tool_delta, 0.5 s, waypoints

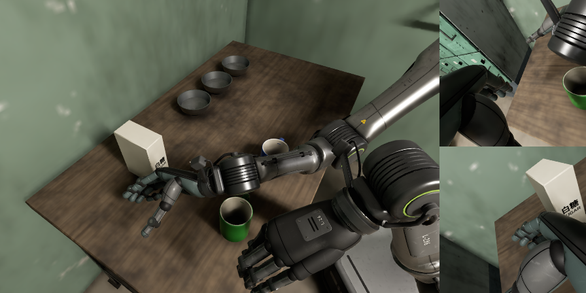R -181 533 299, -72 42 -56, -53 20 83, 108, tips 18 -7 148, 25 118 149, 5 119 149, -15 119 145, -32 116 126. L 112 476 179, 0 100 0, 97 0 23, 114, tips 18 13 147, 25 -124 148, 5 -124 149, -15 -125 145, -33 -123 122. Camera 657, 0 73 68, 100 0 0

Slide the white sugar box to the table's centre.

R498525543487514517501t500500500i500500500m500500500r500500500l499503499 L500500500
